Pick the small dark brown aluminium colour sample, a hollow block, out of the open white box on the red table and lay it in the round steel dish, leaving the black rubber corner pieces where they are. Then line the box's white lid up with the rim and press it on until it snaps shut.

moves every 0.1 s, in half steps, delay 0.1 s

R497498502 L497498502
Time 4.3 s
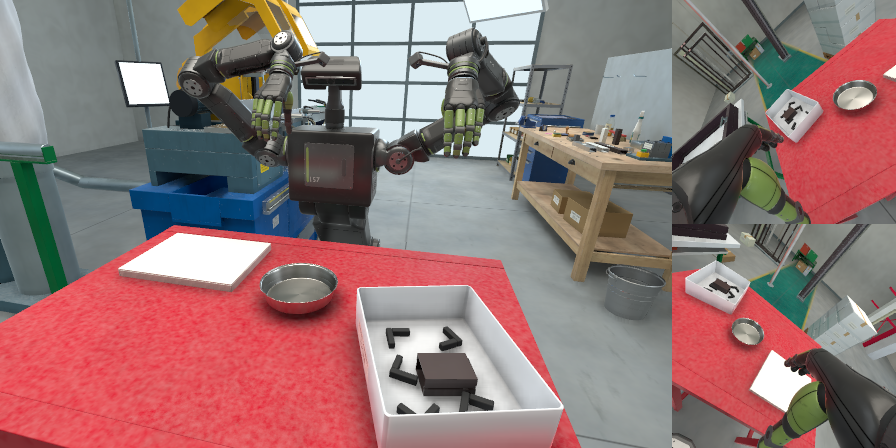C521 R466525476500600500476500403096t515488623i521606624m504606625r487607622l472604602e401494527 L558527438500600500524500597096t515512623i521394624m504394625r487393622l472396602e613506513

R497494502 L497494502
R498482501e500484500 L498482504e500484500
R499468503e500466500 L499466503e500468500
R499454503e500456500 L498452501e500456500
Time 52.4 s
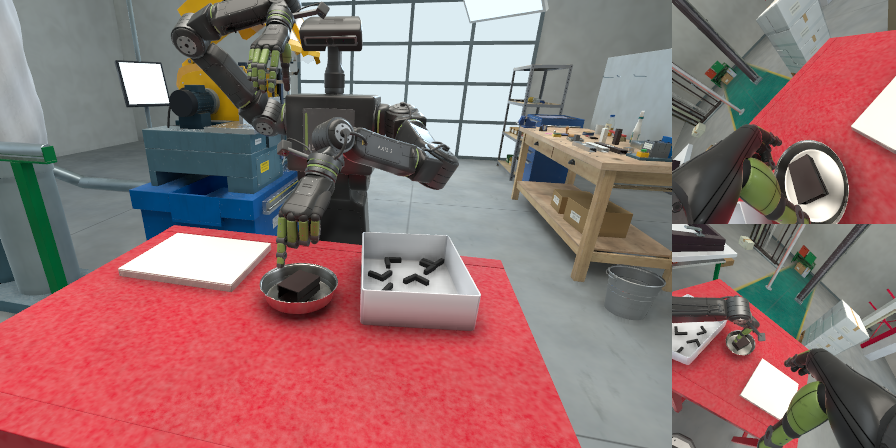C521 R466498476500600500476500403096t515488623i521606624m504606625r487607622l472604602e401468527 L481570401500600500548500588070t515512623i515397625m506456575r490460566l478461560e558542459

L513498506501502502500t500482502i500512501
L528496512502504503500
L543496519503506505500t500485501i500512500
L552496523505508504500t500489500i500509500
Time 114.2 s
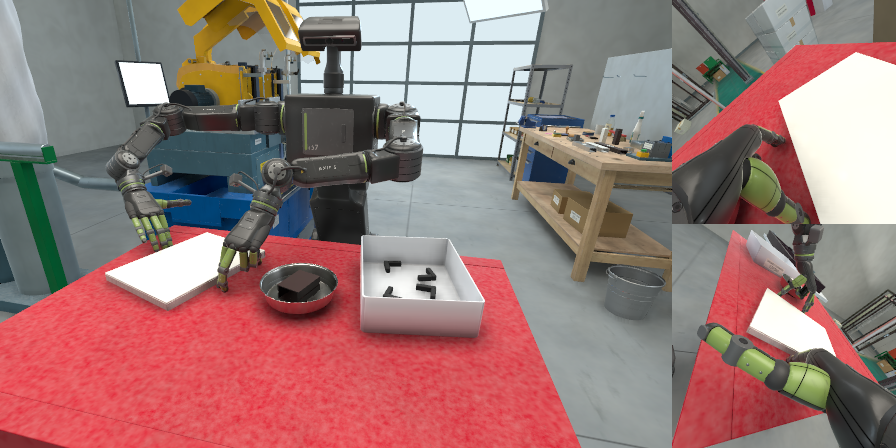C521 R383595466508599492568489428081t623519542i521611622m505618623r487615619l463622587e365526557 L448594421493600505547499588096t515512623i523398626m506393625r490460566l479461560e539538459

R506492499 L495496507
R511494496m499500500 L493498508
R515496494 L492498509
R515496494 L492498509m500499500
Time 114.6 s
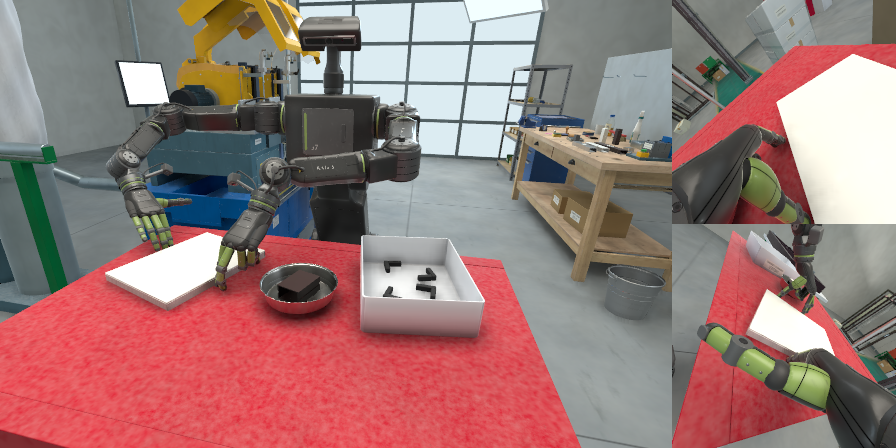C521 R384594466508599492568489428081t623519542i521611622m504618624r487615619l463622587e365526557 L447593423493600505547499588096t515512623i523398626m506394625r490460566l479461560e538538459

R517496493m500501500 L491498508
R517496493 L491498508
R513498495 L493498508
R512498498i501501500m501506498 L493498508i501495498
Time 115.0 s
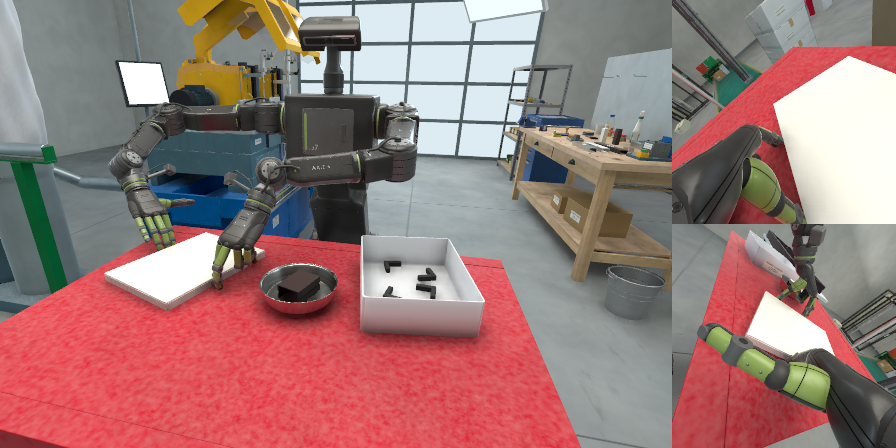C521 R386594464508599492568489427079t623519542i521611622m504615625r487615619l463622587e365526556 L445594424493600505547499588096t513512623i523398626m506393625r490460566l479461560e536538460

R511500499i501504498m501510495 L493498508t504500500i502495498
Ri502506497m502511495 Lt505500500i503494498
Ri502505498m502513496 Lt507500501i504493498
Ri503505498m502513496
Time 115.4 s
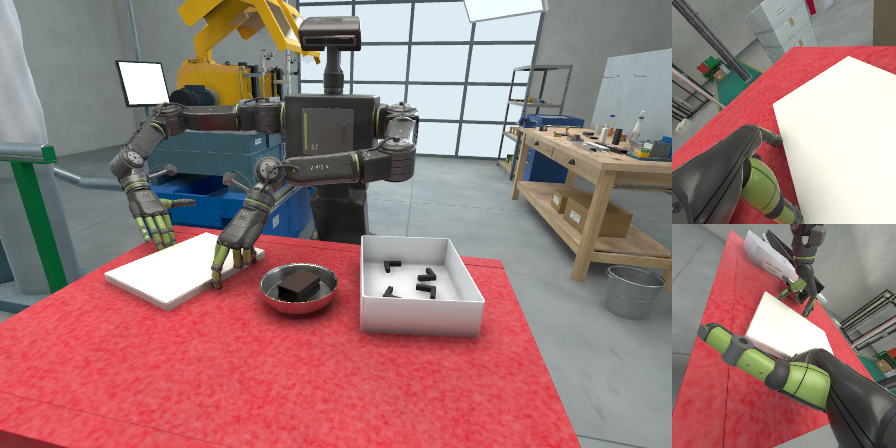C521 R386594464508599491568488427078t623519542i521609623m504614624r487615619l463622587e365526555 L444594424493600504546499589096t511512623i522397625m506393625r490460566l479461560e535538460

Ri502505498m502513495 Lt509502500i504495498m500501500
Ri502505498m502513495 Lt510502500i505495498
Ri501505498 Lt510503499
Ri500505498 Lt511503499
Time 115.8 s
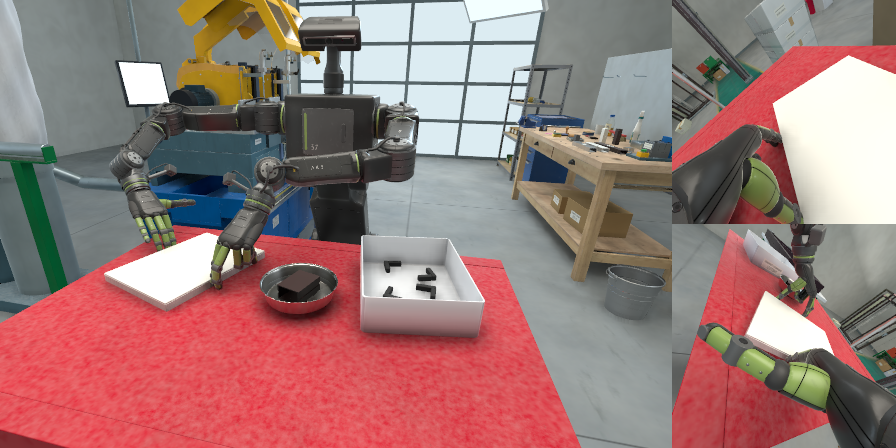C521 R386594464508599491567489427079t623519542i522611622m504615624r487615619l463622587e365526555 L444594424494600505546499589096t511511623i522395624m507393625r490460566l479461560e535538460

Lt511503499
Ri499505497m501513495 Lt509503499
Lt508503499i504496498
Lt507503499
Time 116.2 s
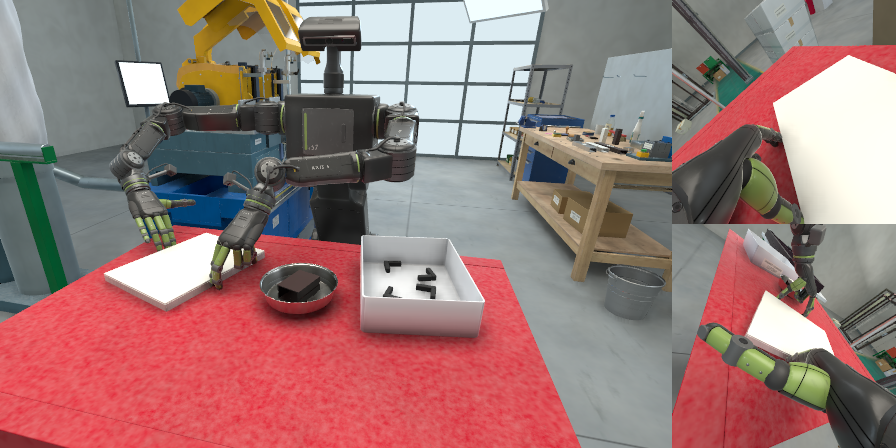C521 R386594464508599491567489427080t623519542i522611622m504616624r487615619l463622587e365526556 L445594424494600504547499589096t512511623i523394624m507394625r490460566l479461560e535538460

Lt512504498i504497499
Rm503512495 Li504499500
L493496511t509503498m499500500
Ri502505498m504513495 Lt507503499i504498499
Rm505513495 Lt505503499i504499499
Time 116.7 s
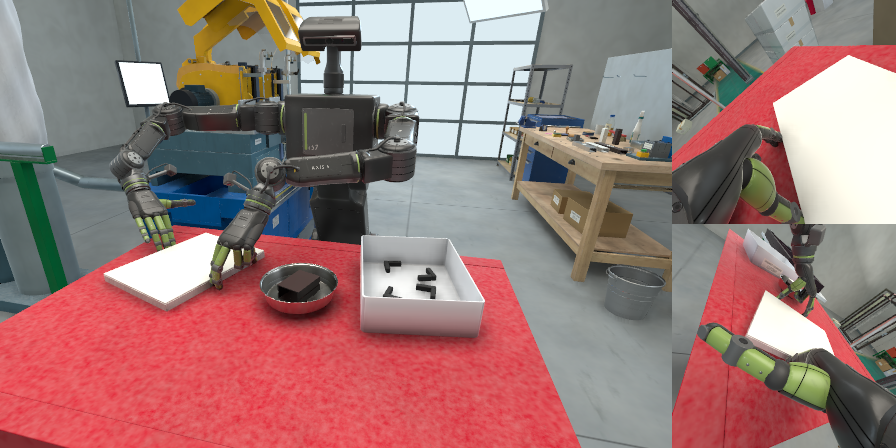C521 R386594464508599491567489427079t623519542i521611622m503616624r487615619l463622587e365526556 L445594424494600504546499589096t513511622i524394624m506394625r490460566l479461560e535538460

Ri502505498m506513495 Lt504503499
Ri502505498m505512495 Lt506503499i504501500
Ri501504498m504511495 Lt506503499i503502501
Ri499503498m502511495 Li503504502
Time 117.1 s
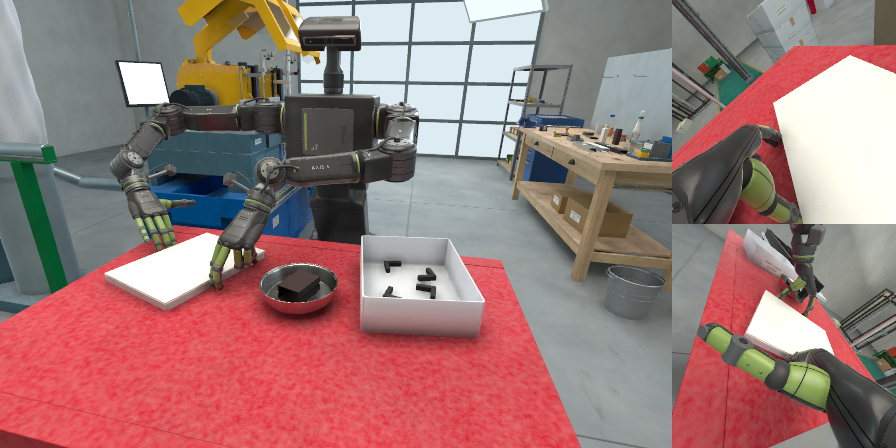C521 R386594464508599492567489427081t623519542i523612622m506617624r487615619l463622587e365526556 L445594424494600504546499589096t511511622i524395624m506394625r490460566l479461560e535538460

Ri497504498m499510495 Lt507503499i503505502
Ri496505497m498511495 Li503507502
Ri496505497m497512495 Li503508502
Rm497512495 Li503508502
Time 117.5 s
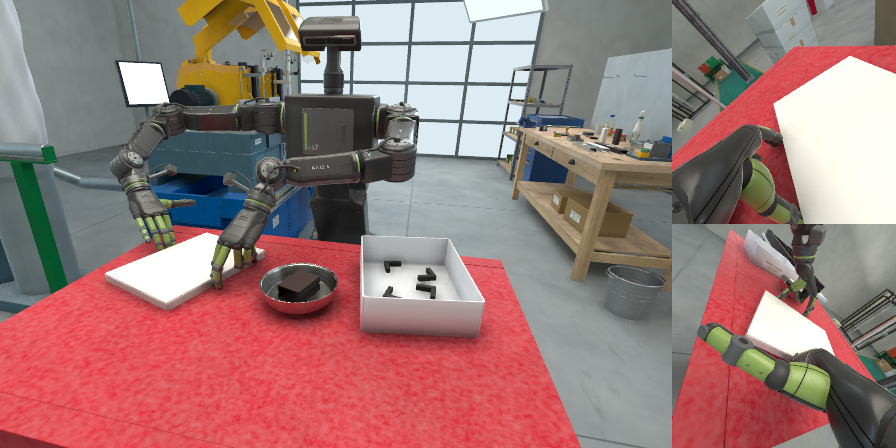C521 R386594464508599492568489427080t623519542i520611622m504616624r487615619l463622587e365526556 L445594424493600504546500589096t512513621i523398625m506394625r490460566l479461560e535538460

Ri500505498m499513495 Lt506501500i503509502
Ri504505498m501513495 Lt504500500
Ri508505498m504513495 Lt505499501i503508502
Rm506513495 Lt504499501
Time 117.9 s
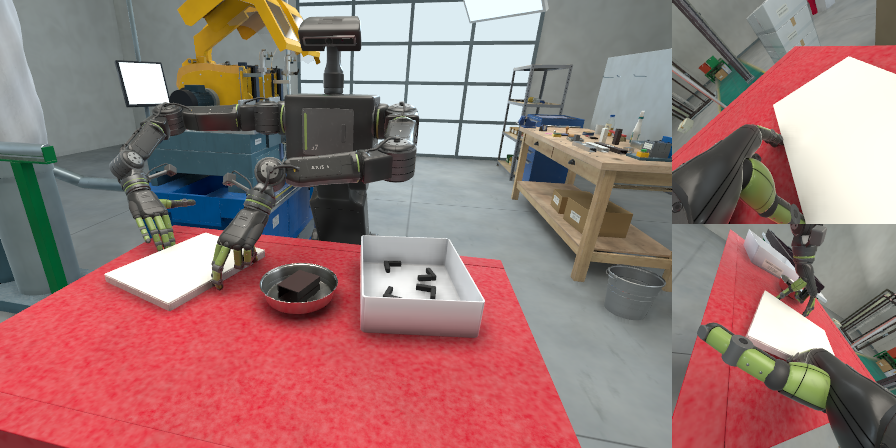C521 R386594464508599492567489427080t623519542i519612622m503616624r487615619l463622587e365526556 L445594423493600504545500589096t513514621i523401626m506394625r490460566l479461560e535538460

R512496498i508504498m506512495 L491498512t504498501
R514494497 L490496515t506497501i503505501
R514488497i502505498m500513495 L488490516
R514476497i497503499m495513495 L490478515t508496502
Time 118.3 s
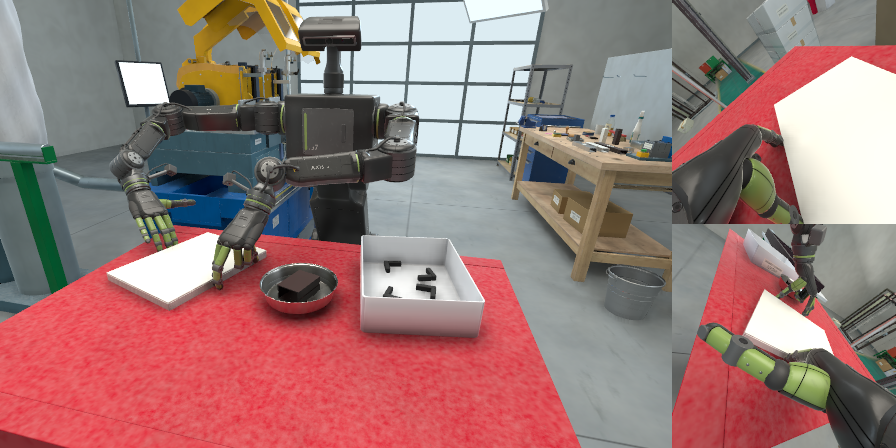C521 R386594464507599492567489427080t623519542i526611622m508616624r487615619l463622587e365526555 L445593423493600504545500589096t510514621i523402626m506394625r490460566l479461560e535538460

R512454498i493501500m492513495 L489454513i504505501
R511434496i493504498m492512495 L490434515t508496502
R511422496i494505498m493512495 L490424515t507495502e494458497
R514420497i499504498m499513495 L494422513
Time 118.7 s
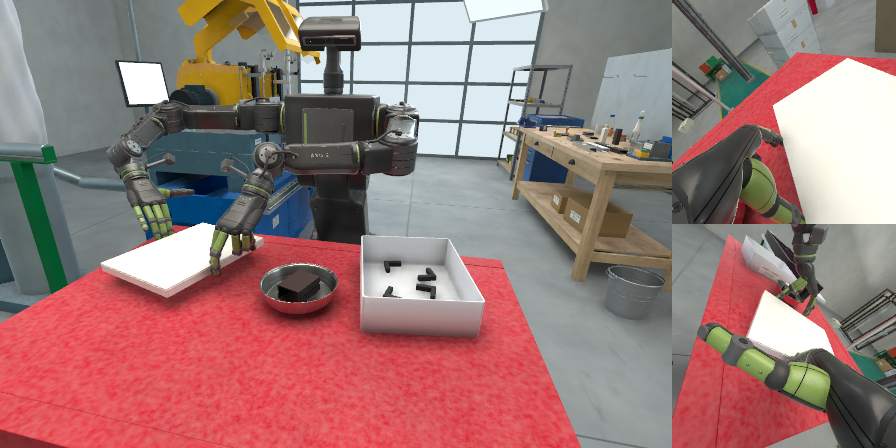C521 R387584464507599492567489427078t623519542i517609623m499614625r486615619l463622587e365524557 L444584424494600504545499589096t513513622i522401626m506394625r490460566l479461560e535535459

R522424494i505506498m505513495e501482495 L501426511t504496501
R532432491500496500500i508510496m508513495e502478487 L516434512501502502500t505496501i505506501
R550454483498492501500i508508497m508513496 L537456509499500503500
R567476476498490501500i508508496m508513495 L556480505500498504500
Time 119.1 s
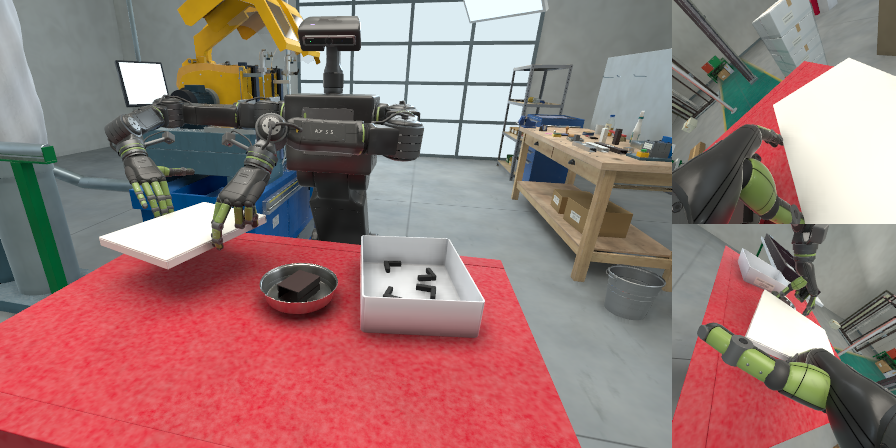C521 R390571463507599492568490427077t623519542i521609623m503614625r486615619l463622587e365521558 L448570423493600504544499590096t512512622i522401626m506394625r490460566l479461560e538526458

R574486472498488501500i507509496m507512495 L565494505502496503500i505506501
R574490472498488501500i504511495m504513495 L567498505502496503500
R576494475497490499500i498506497m498513495 L564496507499494503500t508496501i505507502
R576494475497490499500i493506497m493513495e511486450 L564496507499494503500e558498501
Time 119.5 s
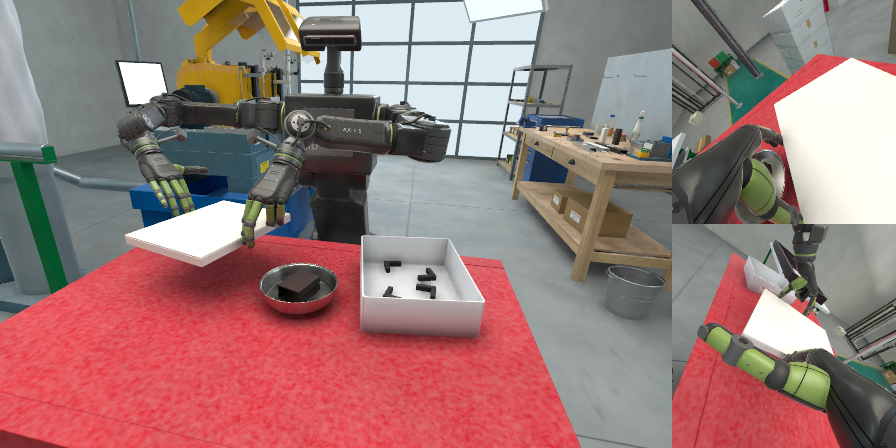C521 R403569457506600493573490432078t623519542i527609623m509613625r486615619l463622587e366519551 L464569422492600503539500592096t511512622i523401626m506394625r490460566l479461560e552526457

R576490475498490501500i493510495m492513495 L563498506500496504500t508497501i505508502
R577490474498490501500i493508496m492512495 L565498505500496504500
R577494474497490499500m495512495 L565496505501496502500t505497501
R575494474497490499500i500509496m500513496 L563496506501496502500t501496501
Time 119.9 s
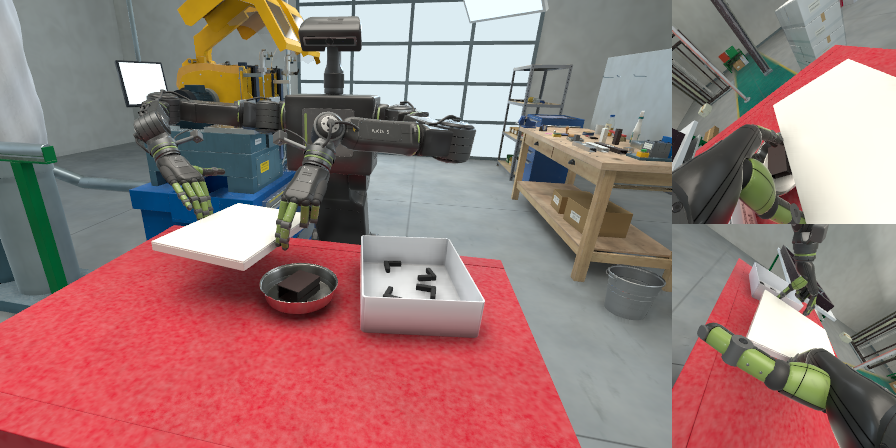C521 R417569452506600493577491437076t623519542i517608623m499613625r486615619l463622587e368516541 L479569420490600502532501595096t514511622i523401626m506394625r490460566l479461560e567527458

R573490475498490501500i507510496m507513496 L562498504499498503500t505497501
R575490474498490501500i508511495e526486441 L563498506499498503500i505507501e558498520
R576494473497490499500i508511495m508513496e529484442 L565500505502498503500t503498501
R577494474497490499500i508511495m508513495 L564498503500498504500i505507501
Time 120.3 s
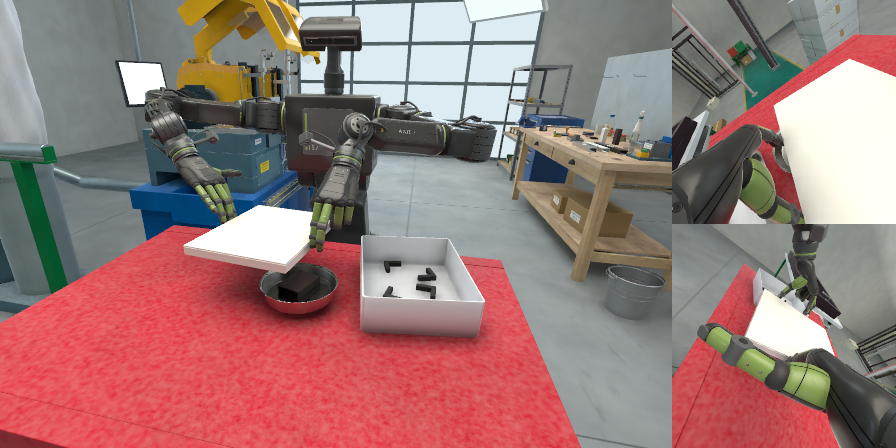C521 R431569446505600493581492442077t623519542i522608623m504613625r486615619l463622587e372514531 L495569419490599501526502596096t512511622i523402626m506394625r490460566l479461560e580527462

R577490474498490501500i506509496 L563498506499496503500t507498501i505508502
R577488474498490501500i501511495m501512496 L562498504499496503500
R575492474497490499500i494512494m494512496 L561498502499498503500
R576494475497490499500i493512494m492512495 L559496503499498503500i505505501
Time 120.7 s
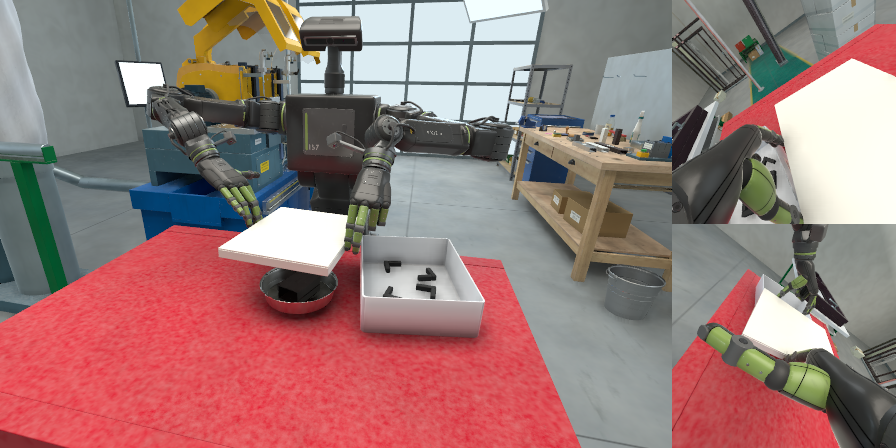C521 R445568441504600493585493447077t623519542i526609623m508613626r486615619l463622587e379512519 L511570417488599500521502598096t511511622i523403627m506394625r490460566l479461560e593528469

R576494473497490499500i493510495m492511496e545492446 L559496503499496503500
R576492473497490499500i494509495m493510496 L559500503500496504500i506504500
R576492473497490499500i497509495m497511495 L559500506500496504500t502497500i506504500
R577492474497490499500i503509496m503510496 L559498503499498503500t502498500i506505501
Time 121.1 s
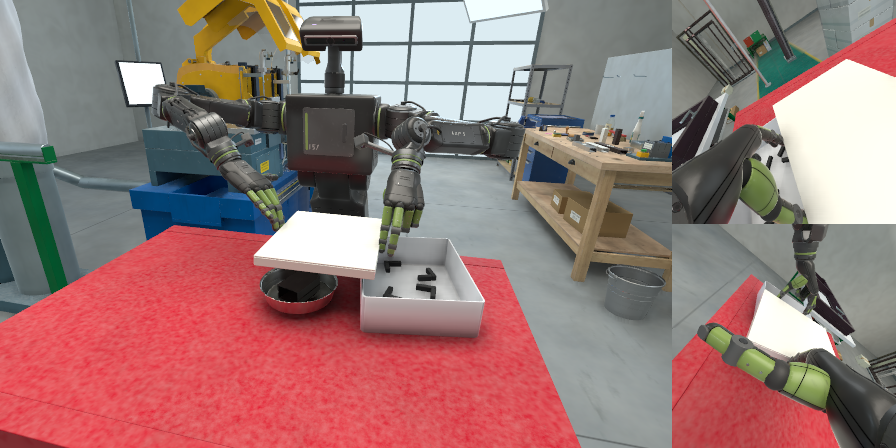C521 R459568435504600493588493453077t623519542i516609622m499613625r486615619l463622587e387511509 L526570416487599499514503599096t516510623i523401626m506394625r490460566l479461560e603528476

R577492477497492499500i507505499m508511496 L558498501499498503500t503499500i505508502e534494536
R575492478497492499500i507500501m508512496 L558498501499498503500t501499500e532494537
R574492476497490499500i507499501m508513496 L558496501499498503500t505499500e530496536
R577494477497490499500i506503499m507513496 L558498501499496503500t503499500e527496535
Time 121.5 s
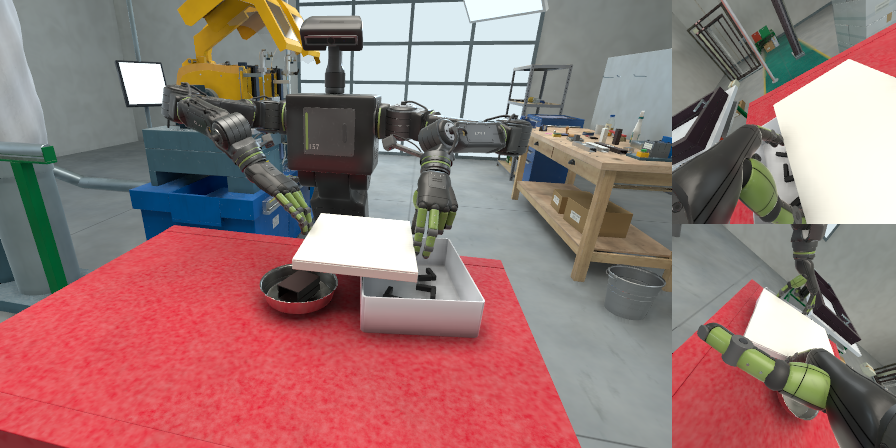C521 R474567429503600492590494458075t623519542i523607624m505611626r486615619l463622587e398511499 L542571414486599498508503600096t514509622i523402626m506394625r490460566l479461560e612527485

R577494477497490499500i503508497m503513496 L558496501499496503500t504499501i505505501
R574492476497490499500i498512495m498512496e570504465 L558496501499496503500t506498501
R574492476497490499500i494512495m492512496 L556498501499496503500t506498501
R575492478497490499500i493512494m492511496 L555498499499498503500
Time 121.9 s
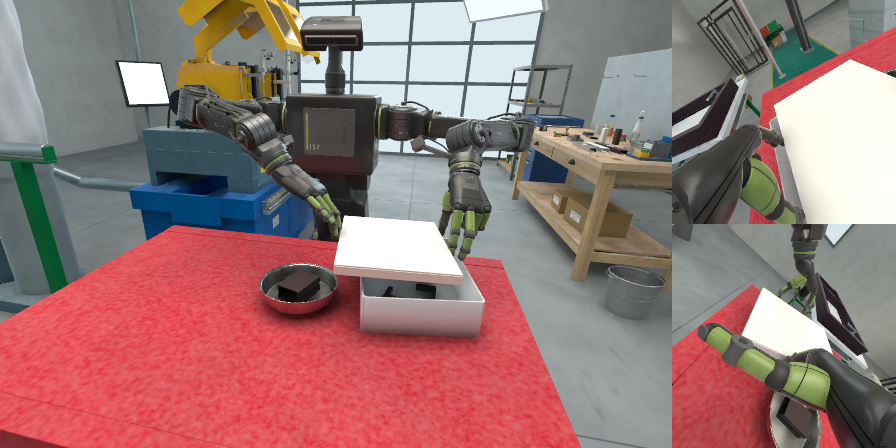C521 R488567423502600492593495464075t623519542i525607624m507612627r486615619l463622587e411512491 L557571413485599497502503600096t514509623i524402626m506394625r490460566l479461560e618526494

R565494481499492498500i493512494m492510496 L544496500499498503500i505504501
R550494487499494498500i495512494m495509496 L528494500
R530494497i500512494m500509496 L506494503498502501500i505504501
R515494503i506512495m506509496
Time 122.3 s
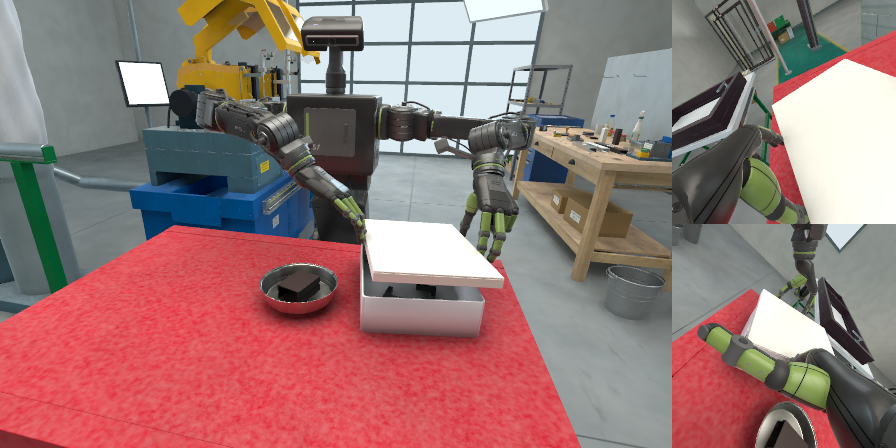C521 R499567419502600492595495468077t623519542i516608623m498613625r486616619l463622587e424514486 L569571412484599496497503600096t517508623i523401626m506394625r490460566l479461560e622526500

Ri508512495m508509496 L485496506498506501500
R509494504499498498500i508511495m508510496 Li505504500
Ri508511495m508512496
Rm506513495 Li505504501
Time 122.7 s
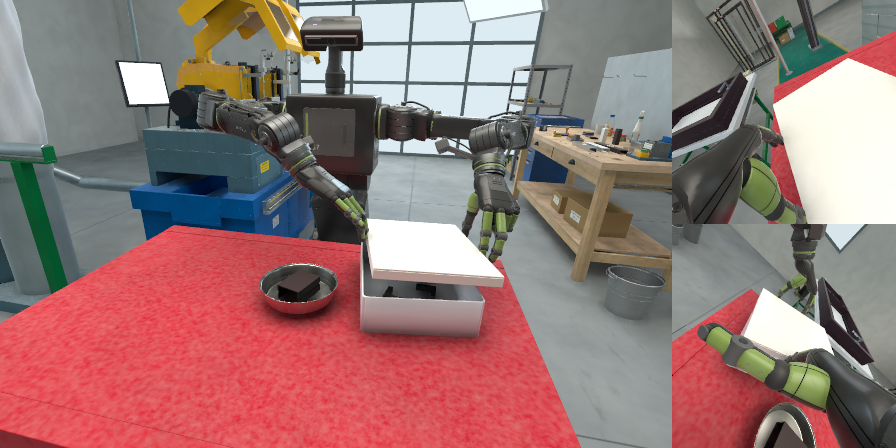C521 R499567419502600492595496468077t623519542i524608623m506613625r486616619l463622587e425515486 L569571412485599496497504600095t514507623i523401626m506394625r490460566l479461560e622526500

Ri501510495m501513495
Ri495510495m495513495
Ri493509496m492513495 L482494505i505506501
Ri493504498m492513495 Li505505501
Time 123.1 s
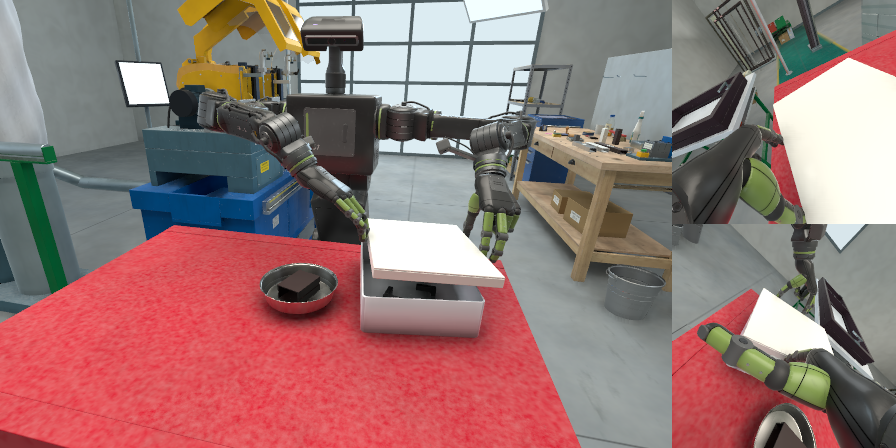C521 R499567419502600492595496468078t623519542i523609622m506614625r486616619l463622587e425515486 L569571412485599496497504600095t514507623i523400626m506394625r490460566l479461560e622526500

Ri493502499m492512495 Li505506501
Ri497507496m496512495 Li505505501
Ri503509496m502513495
Ri508512495m507513496
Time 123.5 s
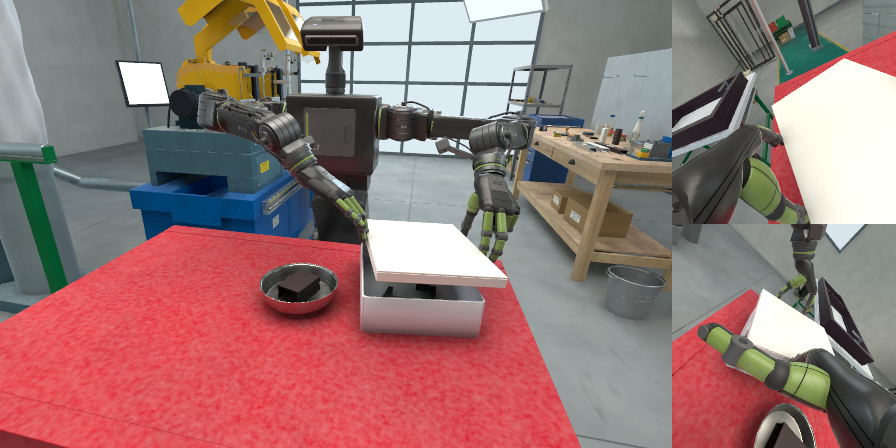C521 R499567419502600492595495468077t623519542i516608623m498613625r486616619l463622587e425515486 L569571412485599496497504600095t517508623i523401626m506394625r490460566l479461560e622526500

Ri508508497m508513495 Li506506501
Ri508506498m508513495
R507498512499500498500i507505498m508512495 L481498506498508501500
R504504516i504504498m504513495 L479504507
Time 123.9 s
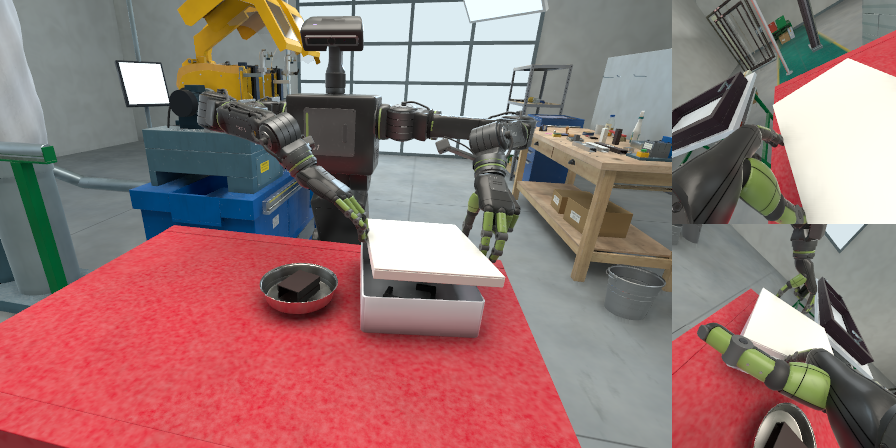C521 R499567419502600492594496468077t623519542i524609623m507613625r486616619l463622587e425514486 L569571412485599496497504600095t514507623i523402626m506394625r490460566l479461560e622526500

R506510515499500498500i499506497m499513495 L479514507499508503500i505506501
R508516509i493506497m493513495 L481518506
R504514502i493501500m492513496 L480514502i504507501
R500508496i493498501m492512496 L475506496i504507502
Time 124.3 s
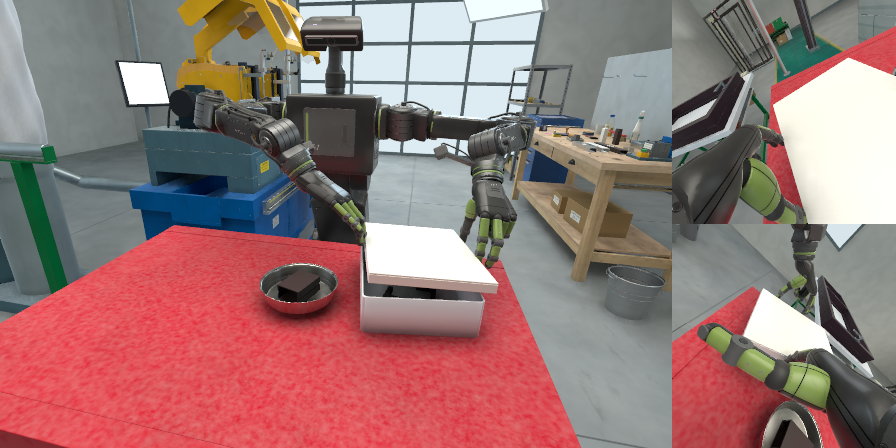C521 R498570421502600491594496467076t623519542i522608623m504612625r486616619l463622587e423515486 L568575412484599496499504600095t515508623i524402626m506394625r490460566l479461560e622527501

R496500493i495498500m494512495e511504496 L471500494
R493496492i499506498m499513496 L471498494
R492494491i505511496m505513496 L471496494
R493496492i508509497m507513496 L473494493i505503500
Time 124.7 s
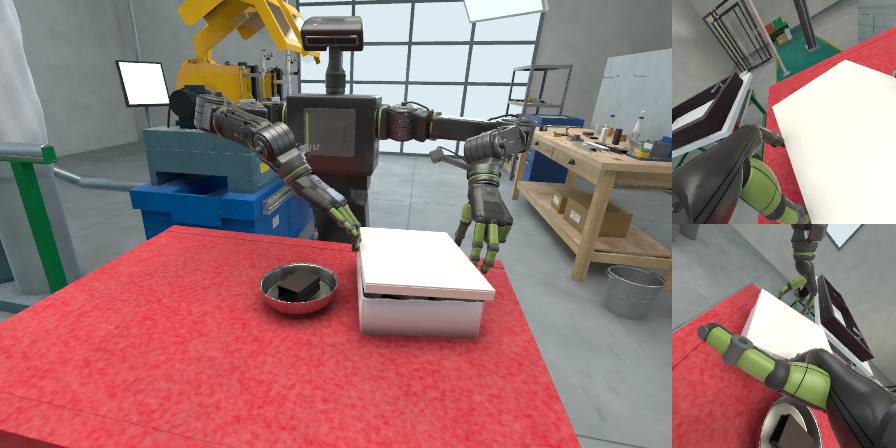C521 R496571418502600491594496467074t623519542i517606624m500611626r486616619l463622587e423516486 L565576410484599496499504600094t518508623i523405627m506394625r490460566l479461560e620527498

R496502493501498495500i508509497m508513496 L474492494501506497500i505502500
R498510497502498492500i508510496m508513496 L476496498502506496500
R501514502504500491500i506511495m505513496 L477498499502504496500i505504501
R504512502504500491500i501512494m500513495 L478498501504504495500i505503501
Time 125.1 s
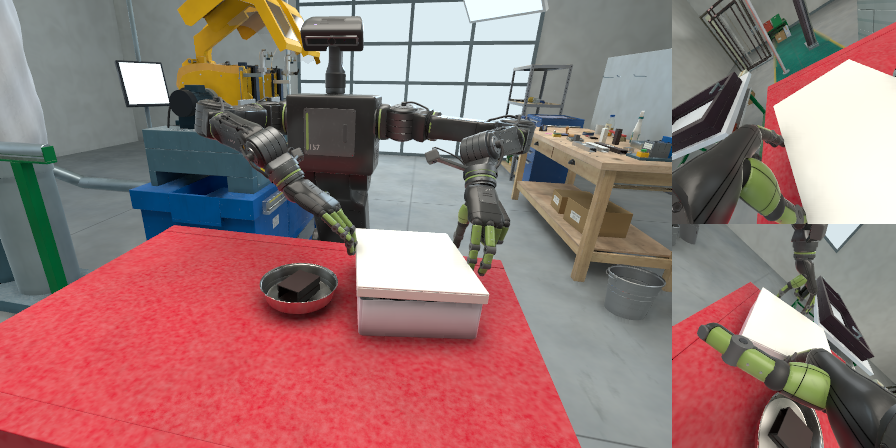C521 R493573416505600493594493467076t623519542i526608624m509612626r486616619l463622587e422519486 L563576408487599498499502600094t515507623i523404627m506394625r490460566l479461560e618528494

R504512500504498491500i495512494m493513495 L478496501503504494500
R504508500505498493500i493512494m492512496 L478498498502506496500i505501500
R504508500503498494500i493510495m492512495 L478500498502506499500i505500499
R503504498i494510495m492512495 L477502499i505499499
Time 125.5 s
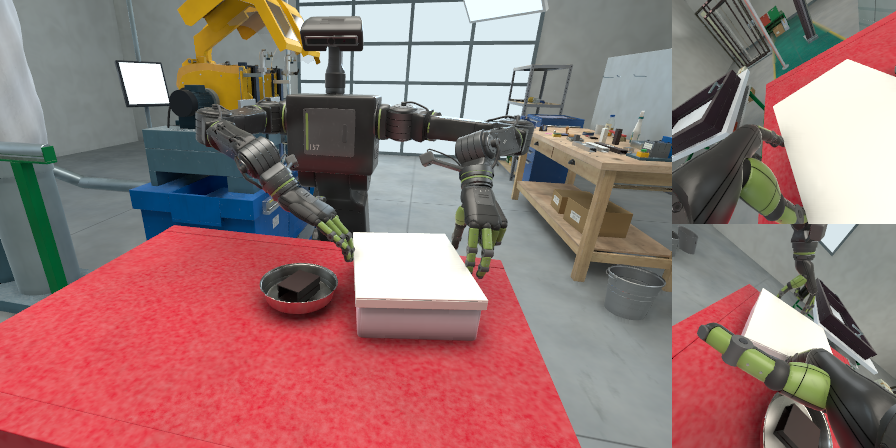C521 R492577416509600496594490466078t623519542i520609623m503614625r486616619l463622587e422524486 L562577407491600501499499600094t516507623i523403627m506394625r490460566l479461560e616528491

R503502498i498511494m496512495 L477502499i505502501
R504498500i504511495m501512495
Ri508510495m508512495 L481498504i506505501
Ri508509496m508512495 Li506502500
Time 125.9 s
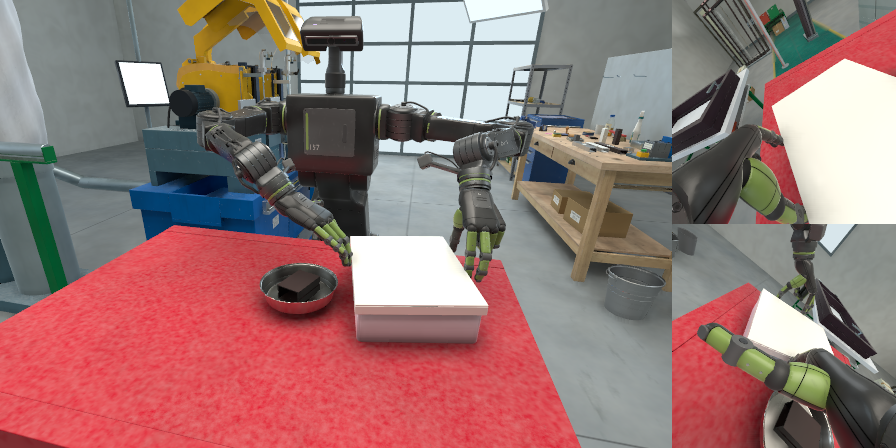C521 R491578415510599497593490466080t623519542i517611622m500616624r486616619l463622587e422526486 L561578406492600501499499600094t516506623i522401626m506394625r490460566l479461560e615528490

Ri508508497m508512495 Li507501500
Ri507501500m508512495
Rm505512495 L482494505
Ri501505498m500513495
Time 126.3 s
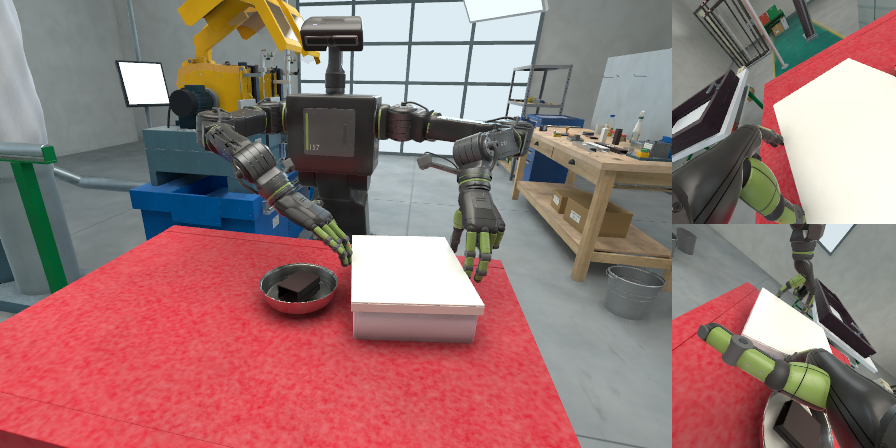C521 R491578414510599496593490466078t623519542i526610623m509614625r486616619l463622587e422526486 L561578406492600501500499600094t514507623i523401626m506394625r490460566l479461560e615528489

Ri496508496m494513495
Ri493510495m492513495 Li505502500
R506494506i493510495m492513495 L489496504
R500494504i494508496m492512495 L493496504
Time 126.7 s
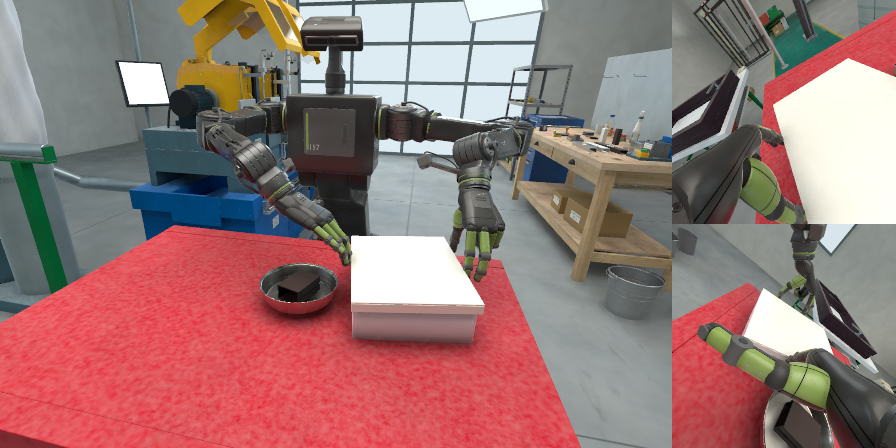C521 R491578415510599497594490466078t623519542i520609623m503614625r486616619l463622587e422526486 L561578406492600501499499600094t515506623i524401626m506394625r490460566l479461560e615528489

R493494504i497508496m496512495 L502496503
R485492506i503507497m501512495 L509492504i505503501
R484476504i508504499m507510496 L512478505t499503500i503503501
R486458503i508498502m508503498e497476502 L509458504t497504500i502504501e501496502
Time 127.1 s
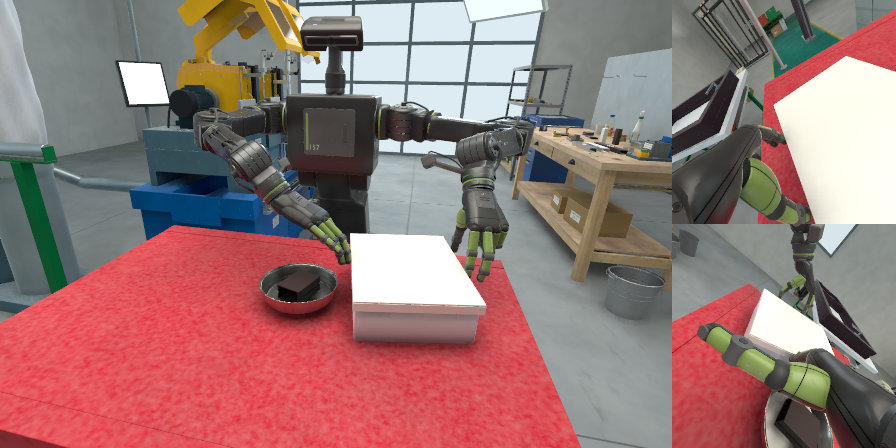C521 R489578415510599497594489467088t623519542i519617619m500625621r486616619l463622587e420526487 L563577406491600501501499600094t519507623i528402626m506394625r490460566l479461560e616528490

R489446504i503495503m508494502e498468501 L504444502t497504500i498497500e501482497
R490442503i499495502m502491503e501470502 L499442503i496492498
R493448504i498497501m498493503 L499448503t499501500i496491498
R495462503m496497502 L498462504i497495498
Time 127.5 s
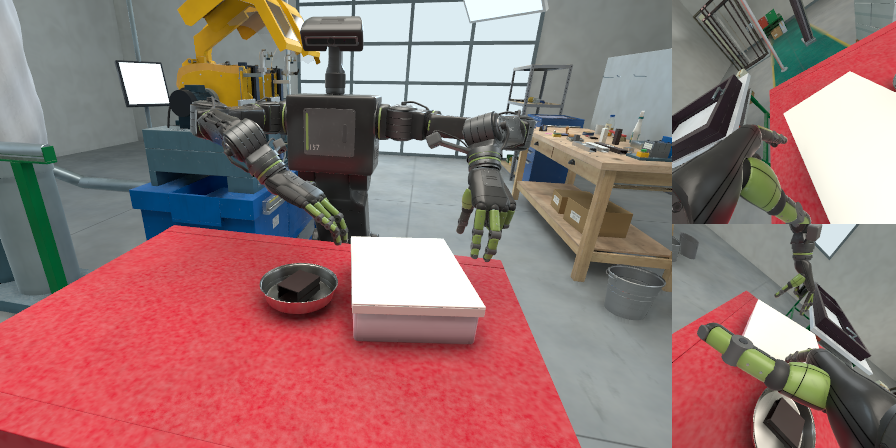C521 R487566415511599496594489467082t623519542i523612622m507620622r486616619l463622587e419520487 L564566406491600501502499600096t515512623i526399626m506394625r490460566l479461560e616525491

R497480502i499499501 L498478504
Ri499498501 L498490501
Ri500500501
hold
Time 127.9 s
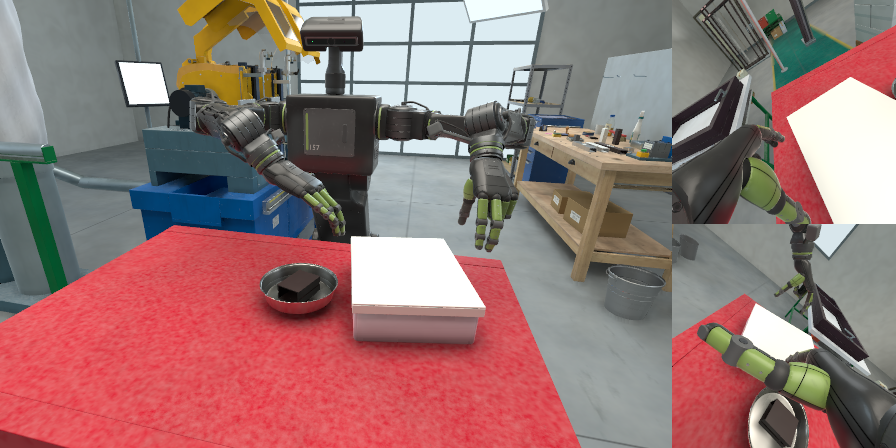C521 R486563415511599496594489467081t623519542i522610622m504619624r486616619l463622587e419517487 L564562406491600501502499600096t515512623i524394624m506394625r490460566l479461560e616524491

L498498504
R499496505
L498498504
L494498506
L494498506
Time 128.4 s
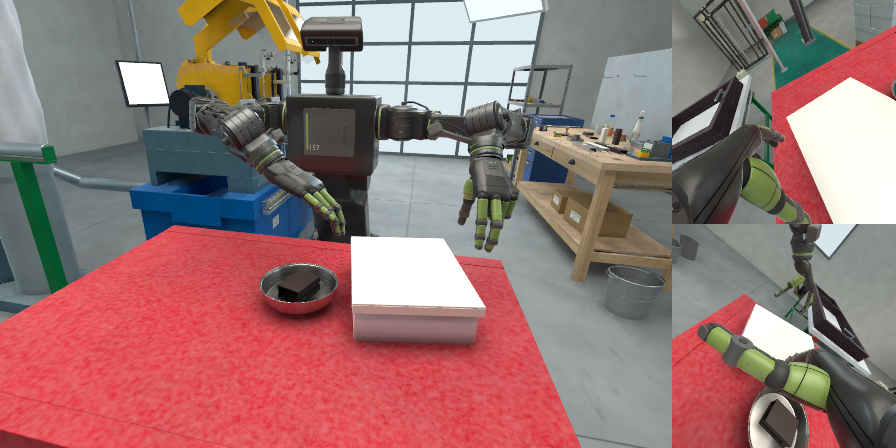C521 R487563415510599496594489467081t623519542i522610623m504619624r486616619l463622587e419517487 L564563406491600501502499600096t515512623i524394624m506394625r490460566l479461560e616524491

hold
hold
Lt501499500i500501501
Lt523485503i501492497m500495500r500500502
Lt552456494i502480490m500483497r499497524l500502508
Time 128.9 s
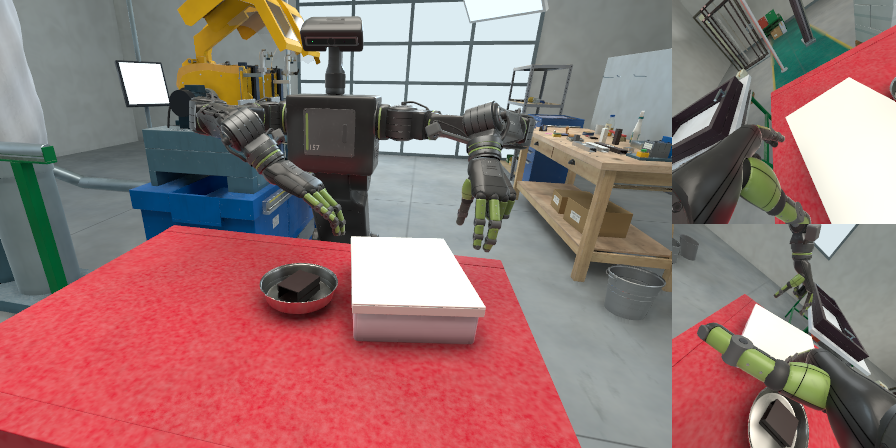C521 R486563415510599496594489467081t623519542i522610623m504619624r486616619l463622587e419517487 L563563407491600501502499600096t517511623i524394624m506393625r490460566l479461560e616524490

Lt557427475i502469479m499471490r495464552l495488534
L498496504t528413457i502471476m499464481r493411538l485450542
Lt489426458i501483484m499477486r494406507l479423518
Lt476457475m499486489r497436479l485435493
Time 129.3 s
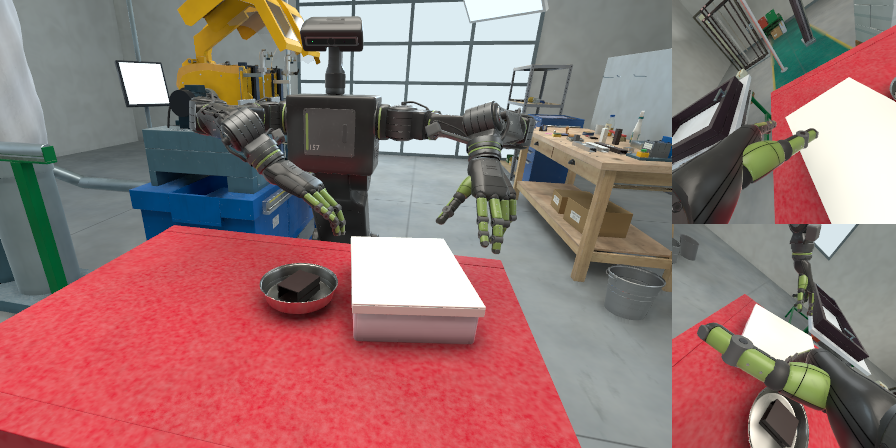C521 R487563415510599496594489467081t623519542i522610623m504619624r486616619l463622587e419517487 L563563407491600501502499600051t580425591i526362604m505357611r484398621l468431604e616524490

Li501496495m499493493l496465483
Lt492495498r500491492l501488490
R496496505 L494500506499500498500r500497497l501495495
R487490514 L478504515495502499500r500498498
